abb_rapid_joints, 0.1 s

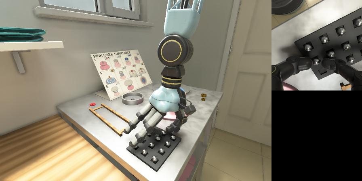R joints -11 46 7 127 -1 3 -53, 535 169 13, 4 10 -99, 35 93 10, 18, tips 0 -22 157, 30 122 159, 0 20 160, -30 125 157. Torso joints 635. Base. Camera 311 463 315, 73 -58 -35, -63 -77 -4
MoveAbsJ [-10.8,46.2,6.8,127.3,-0.6,3.3,-53.2], vmax, fine, tool0;
g_MoveTo 18.1;
Set_thumb [0.0,-21.6,157.2];
Set_index [30.3,122.5,159.0];
Set_middle [0.0,19.7,160.0];
Set_ring [-30.3,124.7,156.7];
Set_torso [634.7];
Set_base [0.0,0.0,0.0];

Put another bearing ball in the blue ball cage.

MoveAbsJ [-10.8,46.3,6.9,127.2,-0.7,3.2,-53.2], vmax, fine, tool0;
g_MoveTo 18.9;
Set_thumb [0.0,-21.6,158.1];
Set_index [30.3,125.9,155.5];
Set_middle [0.0,19.4,159.9];
Set_ring [-30.3,123.9,157.4];
